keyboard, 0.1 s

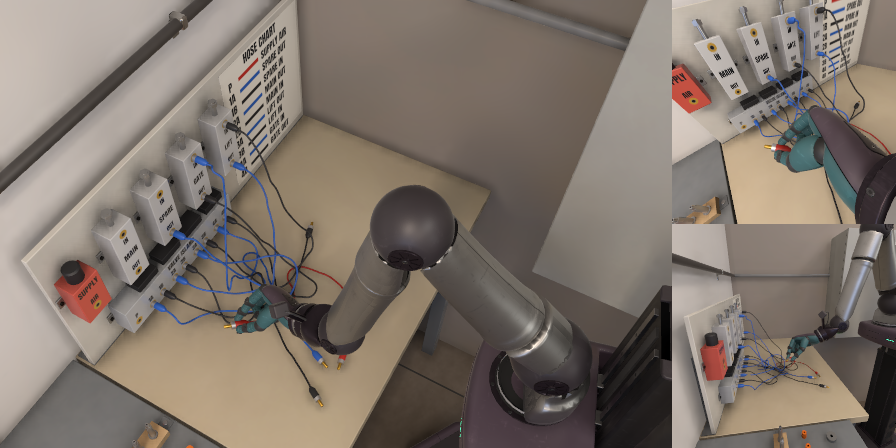R -176 1110 597, -74 66 -13, -18 0 98, 1, tips 14 36 125, 16 58 126, 7 45 63, -10 43 56, -22 42 51. Base. Camera 1280, 0 80 59, 100 0 0

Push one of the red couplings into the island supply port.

> a12 f6 e4 x1
